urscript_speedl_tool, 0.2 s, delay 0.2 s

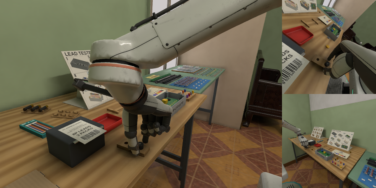R 6 290 420, 2 100 6, 47 -6 88, 22, tips 21 36 177, 21 96 178, 9 62 106, -14 57 94, -30 55 85. Base. Camera 317, 1 31 95, 100 -2 0

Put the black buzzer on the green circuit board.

speedl(in_tool([0.000, 0.000, 0.000, 0.00, 0.00, 0.00]), a=5)
rq_move(221)
set_thumb([0.000, 0.000, 0.000])
set_index([0.001, -0.010, 0.001])
set_middle([0.000, 0.000, 0.000])
set_ring([0.000, 0.000, 0.000])
set_little([0.000, 0.000, 0.000])
set_base([0.000, 0.000, 0.00])
